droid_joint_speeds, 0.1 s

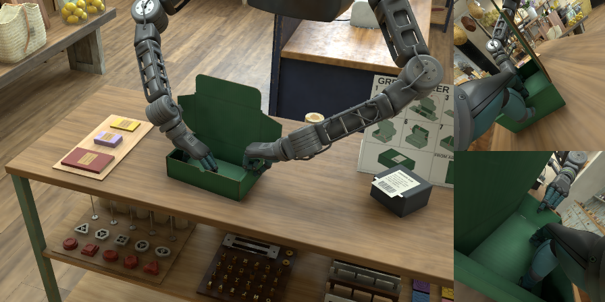R joints 58 28 -95 70 -69 41 107, 493 -54 854, -1 3 -100, -7 100 3, 96, tips 13 -12 123, 21 101 125, 4 98 124, -12 102 122. L joints 33 45 -65 89 105 -43 -75, 451 110 894, 3 -25 -97, -8 96 -25, 1, tips 15 -39 122, 16 -65 125, 6 -44 68, -10 -41 60. Torso joints 511. Base. Camera 1488 665 1776, -70 -44 -57, -53 85 1

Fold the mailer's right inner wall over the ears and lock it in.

[0.00, 0.00, 0.00, 0.00, 0.00, 0.00, 0.00, 0.04, 0.000, 0.000, 0.000, 0.000, 0.000, 0.000, 0.000, 0.000, 0.000, 0.000, 0.000, 0.000, 0.02, -0.04, -0.01, -0.02, -0.03, 0.01, 0.04, 1.00, -0.001, 0.048, 0.020, -0.012, -0.090, 0.030, 0.000, 0.000, 0.000, 0.000, 0.000, 0.000, 0.000, 0.000, 0.000, 0.00]
